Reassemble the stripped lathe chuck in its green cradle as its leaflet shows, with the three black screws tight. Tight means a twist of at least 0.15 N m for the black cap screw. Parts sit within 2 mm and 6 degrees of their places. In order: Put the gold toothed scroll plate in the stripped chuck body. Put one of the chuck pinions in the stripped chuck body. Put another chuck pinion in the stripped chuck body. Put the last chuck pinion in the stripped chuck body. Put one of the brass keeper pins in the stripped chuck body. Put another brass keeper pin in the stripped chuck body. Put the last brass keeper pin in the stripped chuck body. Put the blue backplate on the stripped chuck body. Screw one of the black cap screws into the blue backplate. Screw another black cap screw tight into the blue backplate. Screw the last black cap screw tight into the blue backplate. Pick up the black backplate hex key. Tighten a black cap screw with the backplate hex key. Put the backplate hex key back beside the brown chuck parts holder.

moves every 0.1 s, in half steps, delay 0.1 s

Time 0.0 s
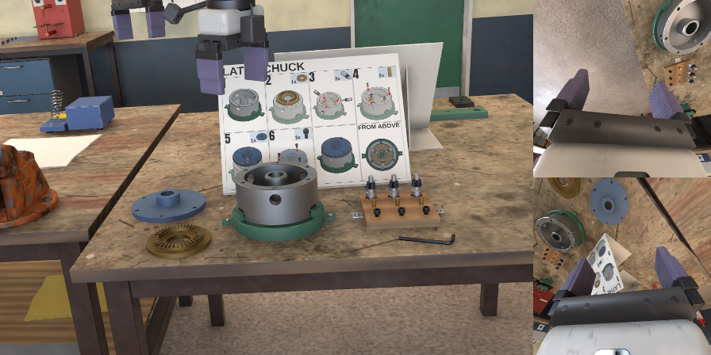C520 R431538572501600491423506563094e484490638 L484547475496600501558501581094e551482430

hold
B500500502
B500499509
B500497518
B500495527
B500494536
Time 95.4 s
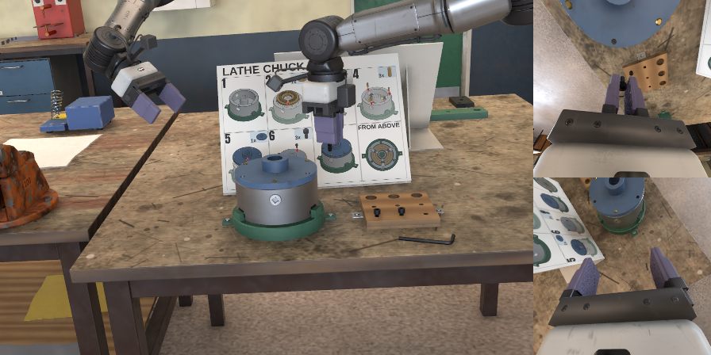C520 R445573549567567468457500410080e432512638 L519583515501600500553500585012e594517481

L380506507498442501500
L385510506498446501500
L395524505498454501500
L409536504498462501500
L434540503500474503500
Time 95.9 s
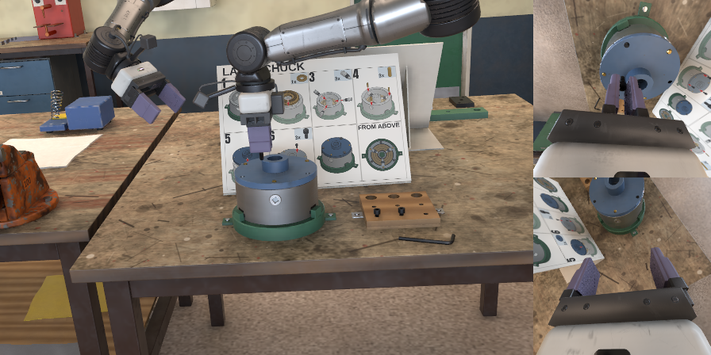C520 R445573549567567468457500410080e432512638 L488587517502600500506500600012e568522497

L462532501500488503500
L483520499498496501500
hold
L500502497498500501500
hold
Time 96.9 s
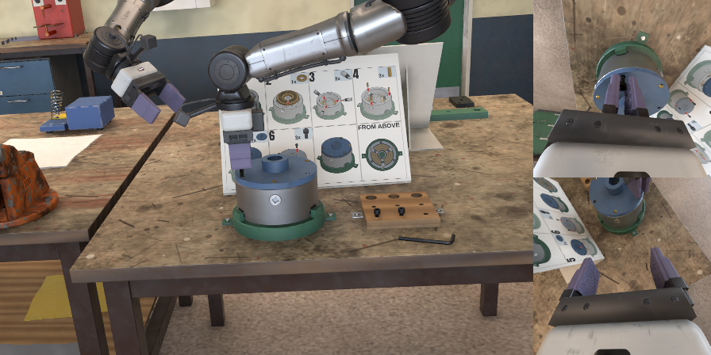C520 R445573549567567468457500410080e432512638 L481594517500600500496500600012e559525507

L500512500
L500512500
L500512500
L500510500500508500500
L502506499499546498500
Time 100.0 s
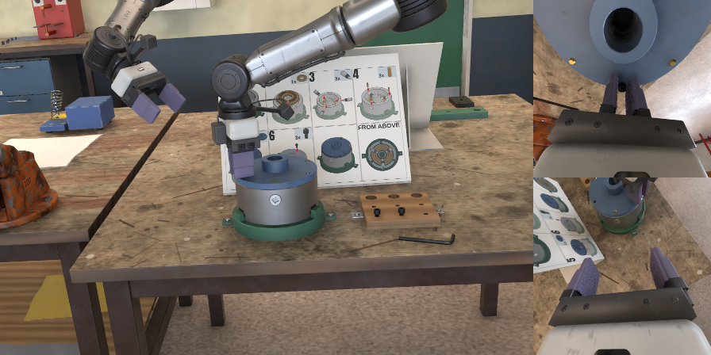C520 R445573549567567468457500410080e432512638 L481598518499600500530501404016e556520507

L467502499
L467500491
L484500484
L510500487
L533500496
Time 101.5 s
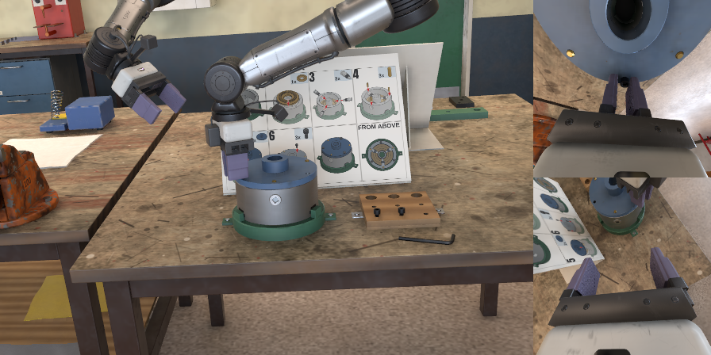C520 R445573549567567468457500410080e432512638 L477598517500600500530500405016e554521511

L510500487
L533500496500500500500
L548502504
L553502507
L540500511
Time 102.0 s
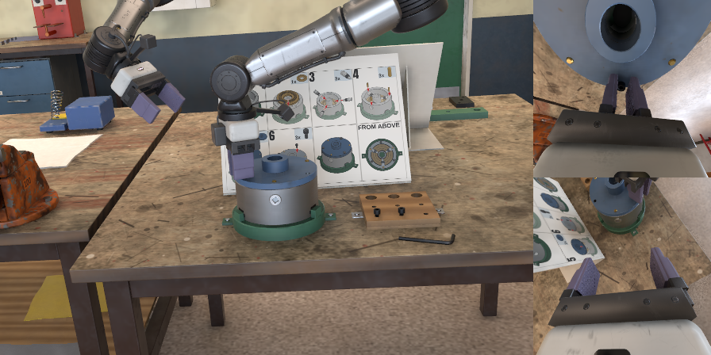C520 R444573549567567468457500410080e432512638 L482598518499600501529501404017e557521507

L517500514
L492500512
L469500503
L455500493
L448500491
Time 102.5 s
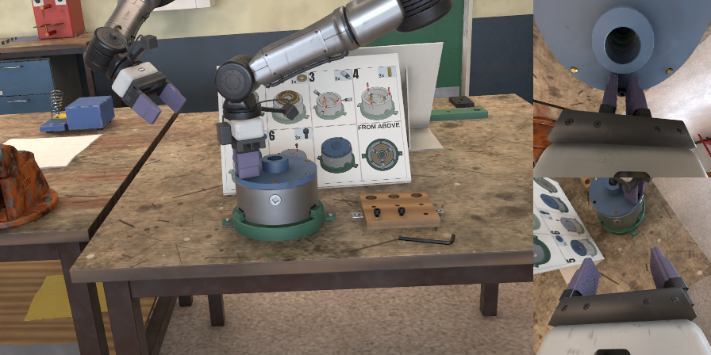C520 R445573549567567468457500410080e432512638 L482598518500600500530500405016e557520506

L460498489
L484498484
L510500487
L533500496
L546500505
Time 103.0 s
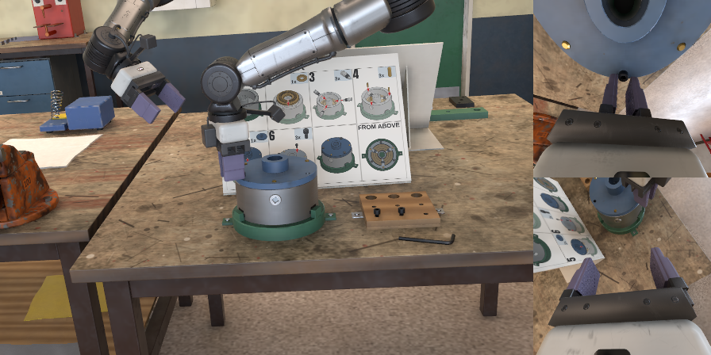C520 R444573549567567468457500410080e432512638 L477598516499600501529501404016e553521512

L552502506
L539502509
L517500514
L492500512
L469500503
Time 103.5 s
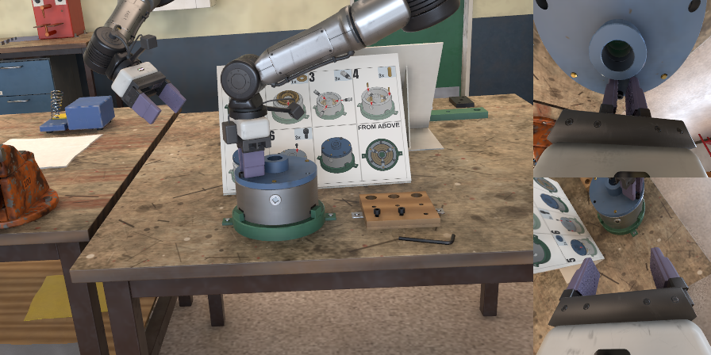C520 R445573549567567468457500410080e432512638 L485598519499600500530501404016e560520503

L455500493
L448498491
L461498488
L484500484
L508500485
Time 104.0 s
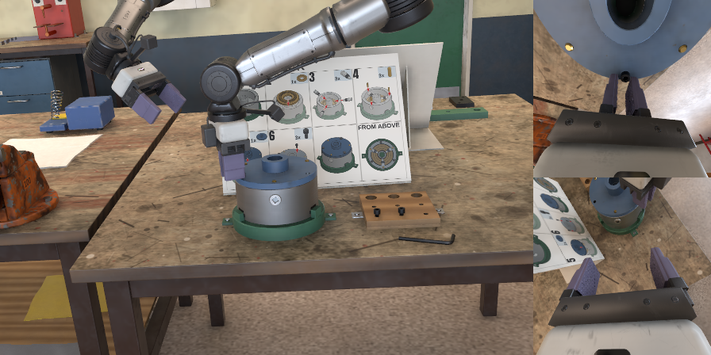C520 R445573549567567468457500410080e432512638 L476598516500600501530500404016e552521513

L531500497
L536500506
L522502508
L507502505
L501502504
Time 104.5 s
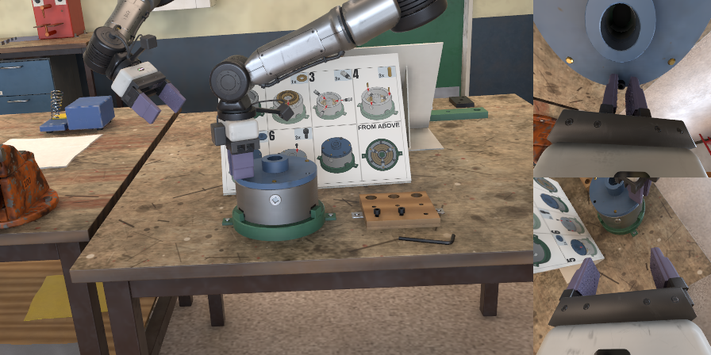C520 R445573549567567468457500410080e432512638 L481598517499600500530501404016e556520508

hold
hold
hold
hold
L502478499500494500520
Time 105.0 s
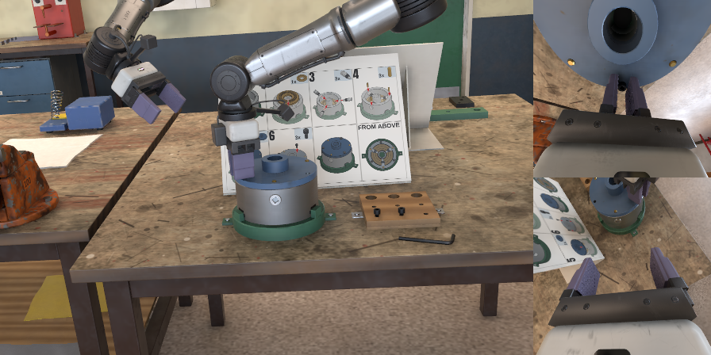C520 R445573549567567468457500410080e432512638 L481598518499600501530501404016e556521508

L510456499500486500500
L542450494500476500500
L576454494500466500500e567474425
L604472493500464500500
L618490495502466499500
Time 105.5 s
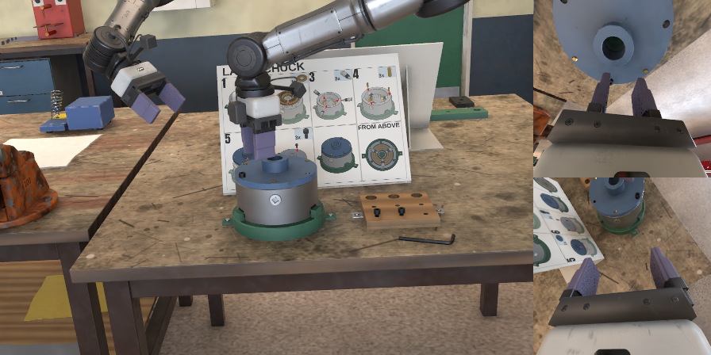C520 R445573549567567468457500410080e432512638 L493587517499600500549500413036e564514496

L623500493502466499500
L623500493502466499500
L623502493502466499500
L624504492502466499500
L623504493502466499500
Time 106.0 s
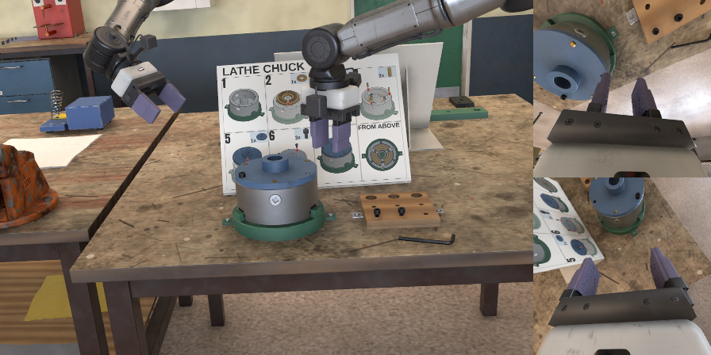C520 R445573549567567468457500410080e432512638 L526587515499600500574501433036e592512480

L621510495500466497500
L608540495500462497500
L586570496500460500500
L548590498500464500500
L518596500500470500500
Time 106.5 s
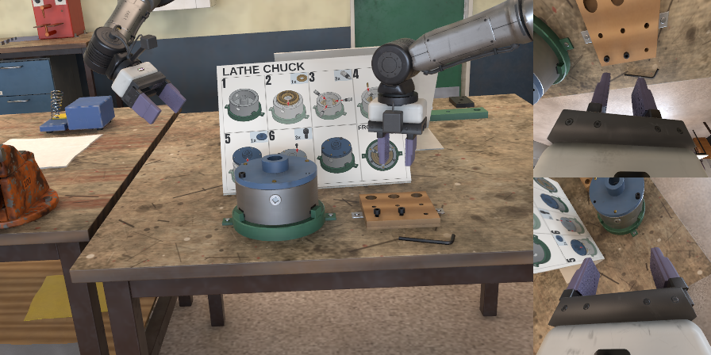C520 R445573549567567468457500410080e432512638 L554597513499600500593501463036e619518476

L501580502500478500500
L500552500500486500500
L500526497500492500500
hold
hold
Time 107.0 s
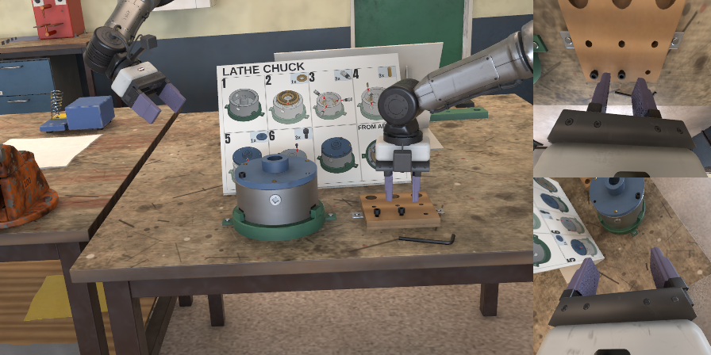C520 R445573549567567468457500410080e432512638 L555613513499600500598500478036e620529481

hold
L500514500
L500528500500500500464
L498532501
L500528500
L500516500
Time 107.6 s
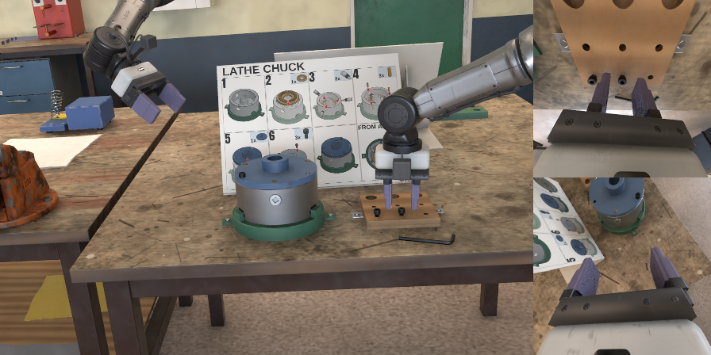C520 R445573549567567468457500410080e432512638 L555618513499600500598501478036e619532482

hold
hold
hold
hold
hold
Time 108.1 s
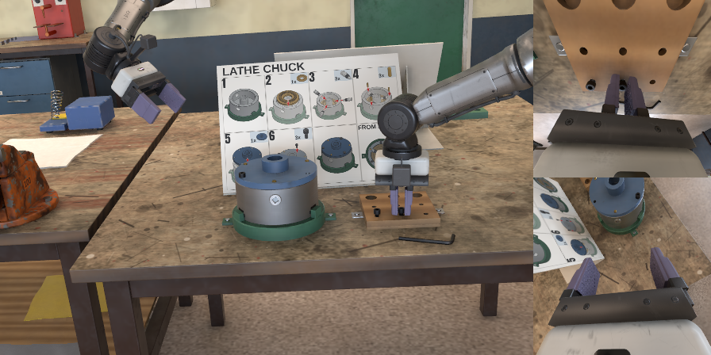C520 R445573549567567468457500410080e432512638 L555620513499600500598501478012e619533483

L500486500
L500468500
L502460499
L500458500
L494454502500490500500
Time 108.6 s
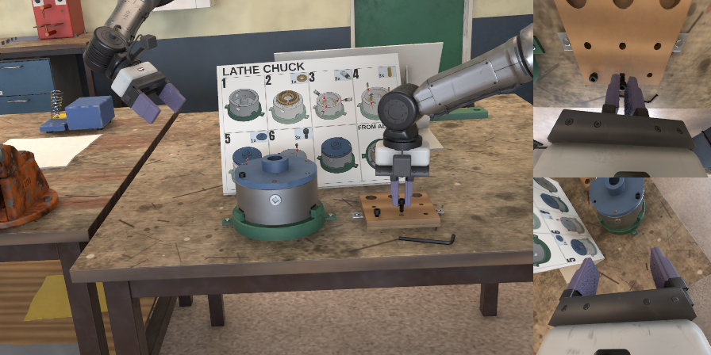C520 R445573549567567468457500410080e432512638 L555614513499600500598501478012e620530481

L490444503500478500500
L485424507500462500500e498474488
L476406512500446500500e490472488
L460408521500438500500
L442424531502434499500
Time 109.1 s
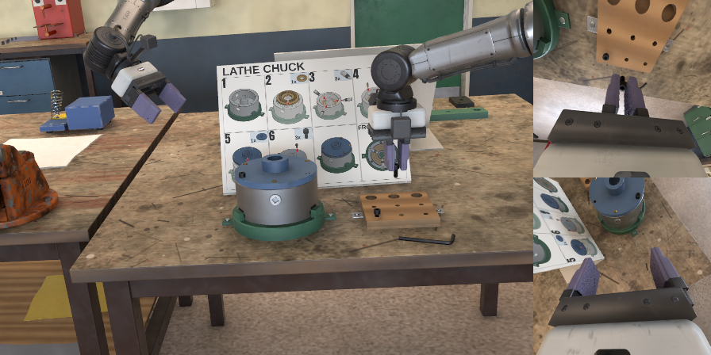C520 R445573549567567468457500410080e432512638 L551595514499600499600501506012e620524478

L420450541502432499500
L403474550500434500500
L396492556500436500500
L394502558500438500500
L391504557498438501500
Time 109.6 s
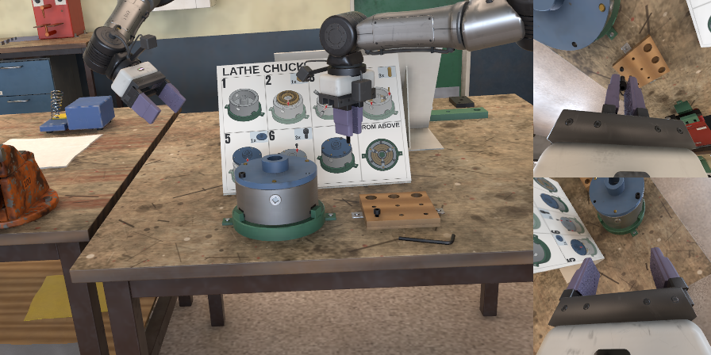C520 R445573549567567468457500410080e432512638 L529583526500600500577500564012e599529484

L393508556498440501500
L400522553498446501500
L415534545498456501500
L442538531500472503500
L466536516500486503500
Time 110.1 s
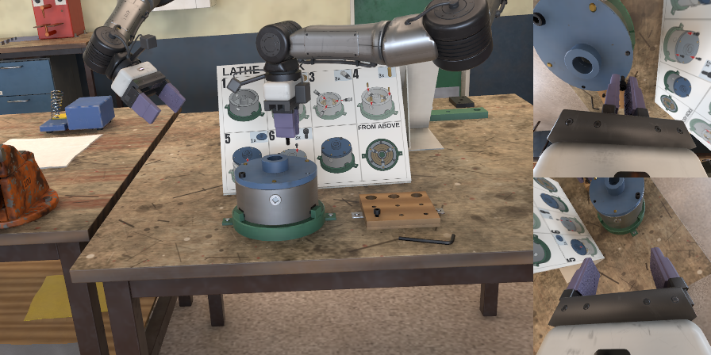C520 R445573549567567468457500410080e432512638 L502588541501600499534500594012e573537502

L488524505
L497508500500498500500
hold
hold
hold
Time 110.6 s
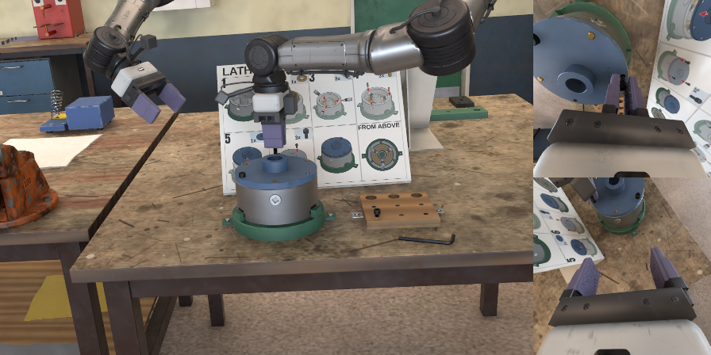C520 R445573549567567468457500410080e432512638 L497593543500600500527500596012e570539507

L503504500
L503508500
L503512500
L500512500
L500510500
L500510500
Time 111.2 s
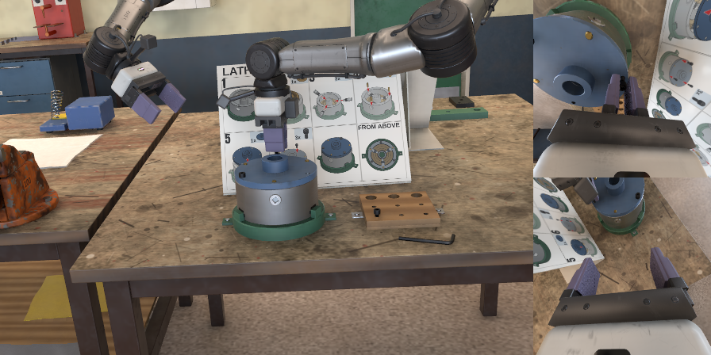C520 R445573549567567468457500410080e432512638 L498595543500600499527500596012e570540507

L500512500
L500510500500508500500
L500506500500546500500
L500504500500586500500
L500504500500604500500
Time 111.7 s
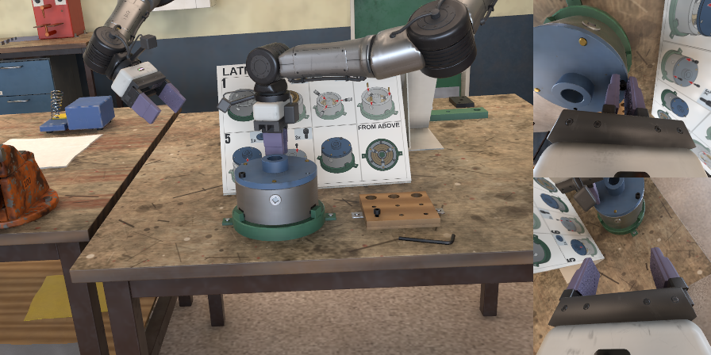C520 R445573549567567468457500410080e432512638 L498597543500600499542500591011e570539507

L500504500500608500500
L501502502500608500500
L501502502500608500500
L501502502500608500500
L501502502500608500500
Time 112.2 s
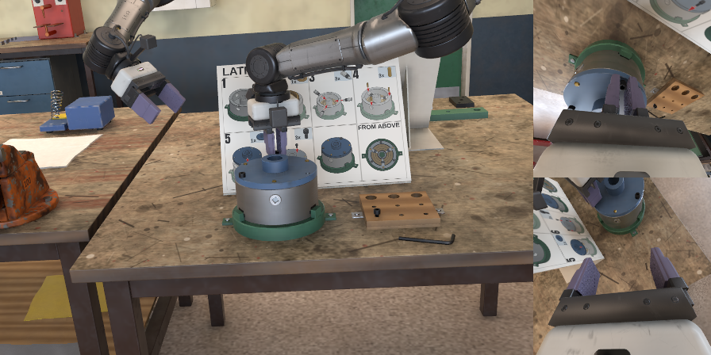C520 R445573549567567468457500410080e432512638 L497597543499600499599501513011e566530503

L503502503500606500500e492480496
L504502502500608500500
L504502502500608500500
L504502502500608500500
L504502502499606498500
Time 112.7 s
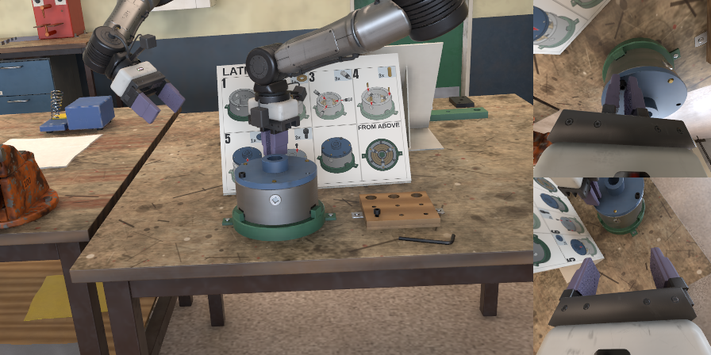C520 R444573549567567468457500410080e432512638 L497597543499600500562501421011e563523502

L506502500499600498500
L506502500500562500500
L506502500499522498500
hold
hold
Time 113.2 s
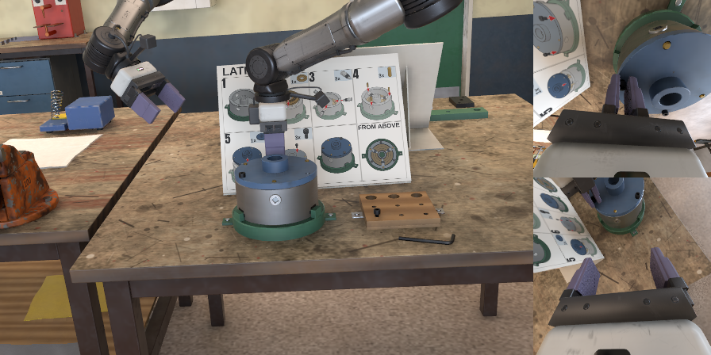C520 R444573549567567468457500410080e432512638 L497597544499600500498500400011e560518502

L503500500500500500500
hold
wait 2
L501500502500500500500
hold
hold
